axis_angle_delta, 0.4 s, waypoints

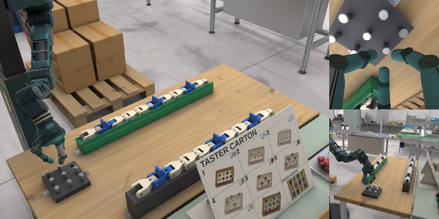R -166 -576 92, 0 0 -100, -16 99 0, 26, tips 0 -21 152, 18 11 152, -18 11 153. Base. Camera -378 -1499 921, 48 64 -59, 78 -62 -4

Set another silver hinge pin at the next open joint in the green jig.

position: -0.3 0.3 -3.6; rotation: -0.42 0.23 -0.88 0.8; gripper: 2.6; thumb: 0.0 0.0 0.0; index: 0.0 0.0 0.0; middle: 0.0 0.0 0.0
base: 0.0 0.0 0.0
